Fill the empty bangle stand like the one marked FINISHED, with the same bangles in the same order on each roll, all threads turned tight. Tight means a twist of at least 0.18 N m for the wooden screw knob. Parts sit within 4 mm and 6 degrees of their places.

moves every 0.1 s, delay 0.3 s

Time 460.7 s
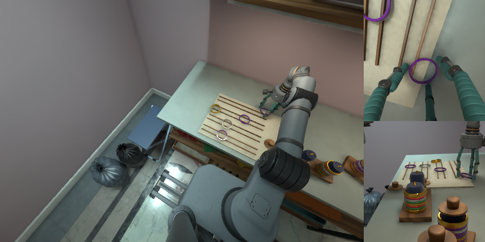C561 R641693377498600495450503587075e613609331

hold
R500500500500500500495
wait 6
R500500499
hold
hold
hold
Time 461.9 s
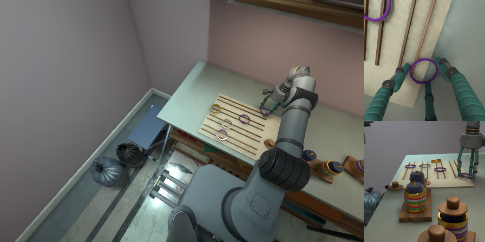C561 R641693377498600495450503587068e613608331

R501489499
R502479496500499500500
R505476485500495500500
R508478473501490501500
R510480463501487501500
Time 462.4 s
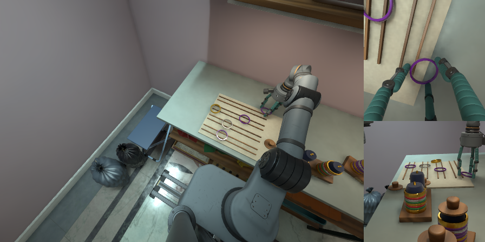C561 R642688376498600495450503586068e613603330

R511481456501485501500
R510481454500485501500
R510481454500485501500e510470463
R511482454500484501500
R512482453500484501500
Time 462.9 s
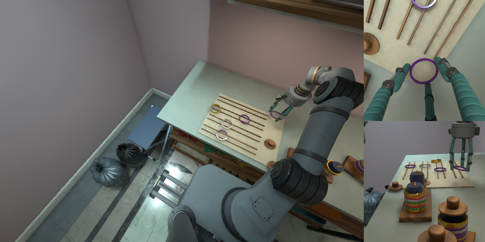C561 R647678359499600497432502573068e618583318

R511482454499485501500
R510483456499485501500
R510484458500484501500
R511486459500484501500
R512489458500485501500
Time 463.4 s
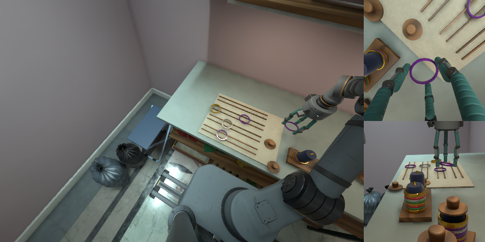C561 R653668334500600498413501550068e622566296

R511492456500486501500
R511496455500487500500
R511498457500487500500
R509499467500489500500
R506500479500492500500
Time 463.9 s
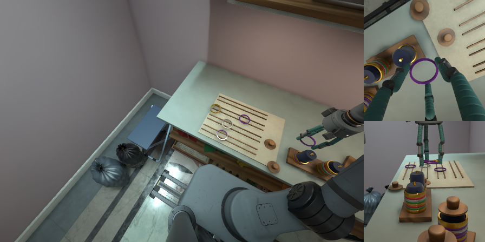C561 R658662310500600500403500523068e623557278

R503501490
hold
R500500500
hold
hold
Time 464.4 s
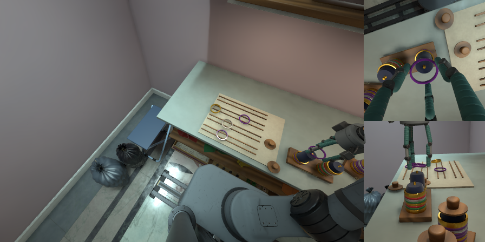C561 R662662297500600500400500509067e624554267

R499504500503500501500
R499508499506500503500
R500511498509500504500
R500514498510500504500
R500520499507500502500
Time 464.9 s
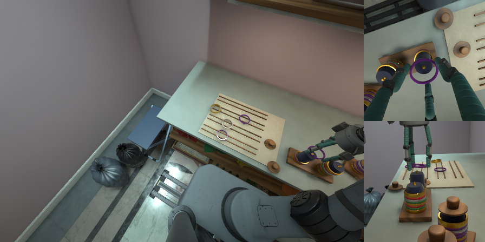C561 R662663297498600504400498509067e626555265

R500527500503500501500
R500530501
R500529500
R500522499
R499514499
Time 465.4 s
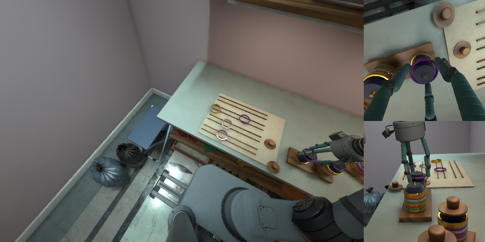C561 R662674297494599514401493508067e631559262

hold
R499505500
hold
hold
R501501500500500500500
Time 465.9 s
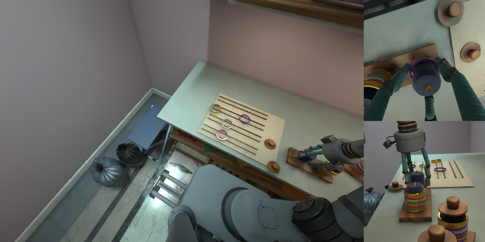C561 R662682297496599514400495508068e635564265

hold
hold
hold
hold
R500500500500500500500
